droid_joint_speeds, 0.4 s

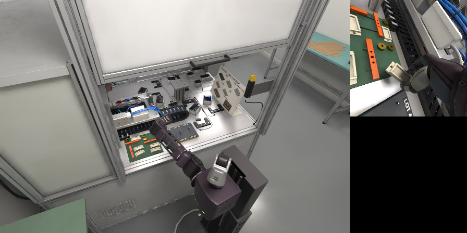R joints 130 68 91 76 -71 -54 -106, 40 -724 66, -7 -5 -100, 51 -86 1, 14, tips 13 20 104, 12 58 105, 6 37 54, -8 33 50, -18 33 44. Torso joints 666. Base. Camera 428 302 1252, -34 -64 -69, -88 47 0

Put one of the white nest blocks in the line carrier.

[-0.01, -0.06, -0.15, 0.25, 0.14, 0.17, 0.39, 1.00, 0.000, 0.000, 0.000, 0.000, 0.000, 0.000, 0.000, 0.000, 0.000, 0.000, 0.000, 0.000, -0.001, 0.003, -0.001, 0.000, 0.000, 0.000, 0.000]
